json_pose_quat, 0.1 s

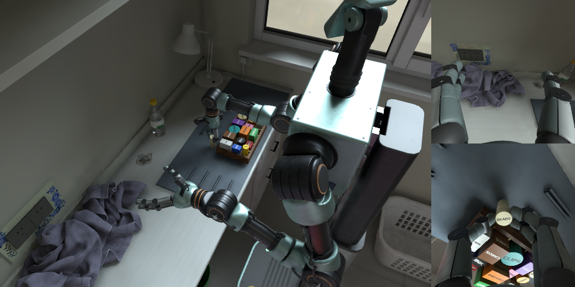R 527 -249 77, 0 0 -100, 71 -71 0, 22, tips 0 -20 146, 12 19 147, -12 17 148. L 482 247 354, 98 0 -19, 0 -100 0, 126, tips 0 75 145, 12 -74 147, -12 -74 147. Base. Camera 48 699 1210, 29 -60 -74, -90 -43 -1
{"right": {"position": [0.527, -0.249, 0.077], "rotation": [0.001, 0.924, 0.383, 0.001], "gripper": 0.022, "thumb": [0.000, -0.020, 0.146], "index": [0.012, 0.019, 0.147], "middle": [-0.012, 0.017, 0.148]}, "left": {"position": [0.482, 0.247, 0.354], "rotation": [0.002, 0.772, 0.000, 0.636], "gripper": 0.126, "thumb": [0.000, 0.075, 0.145], "index": [0.012, -0.074, 0.147], "middle": [-0.012, -0.074, 0.147]}, "base": [0.000, 0.000, 0.000]}

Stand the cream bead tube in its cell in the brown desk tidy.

{"right": {"position": [0.527, -0.249, 0.091], "gripper": 0.007, "thumb": [0.000, -0.017, 0.145], "index": [0.012, 0.017, 0.146], "middle": [-0.012, 0.013, 0.146]}}
